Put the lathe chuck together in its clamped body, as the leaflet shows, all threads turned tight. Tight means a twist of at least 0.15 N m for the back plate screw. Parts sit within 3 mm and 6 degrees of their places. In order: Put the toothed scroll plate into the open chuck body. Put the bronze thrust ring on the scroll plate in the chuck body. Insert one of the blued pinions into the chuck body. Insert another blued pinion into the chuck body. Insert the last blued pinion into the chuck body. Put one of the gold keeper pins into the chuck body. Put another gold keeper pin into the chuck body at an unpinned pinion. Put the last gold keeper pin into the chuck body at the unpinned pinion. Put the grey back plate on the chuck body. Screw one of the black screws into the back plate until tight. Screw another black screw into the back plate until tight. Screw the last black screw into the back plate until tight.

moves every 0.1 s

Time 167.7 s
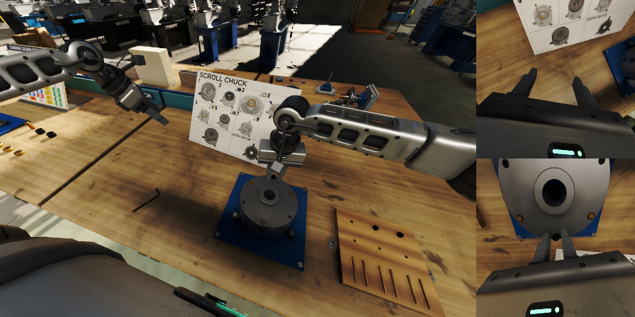C547 R525596323500600499400500505022e583537280 L436571368542586527554500416070e379526289 E519547

R499499500501446500500
R500499500500458500500
R500499501500474500500
R501499501500487500500
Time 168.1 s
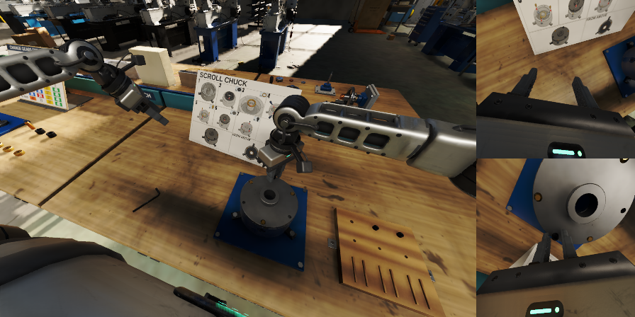C547 R525596323500600500416500445022e583536281 L436571368542586527554500416070e379526289 E519547

hold
hold
R500500500500500500478
hold
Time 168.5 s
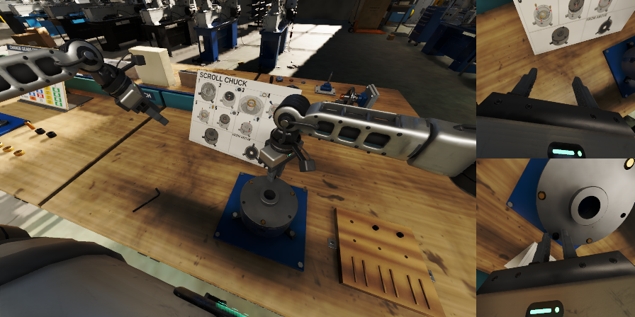C547 R525596323500600500419500442015e583535281 L436571368542586527554500416070e379526289 E519547

hold
hold
R500500500500502500500
R500500500500513500500
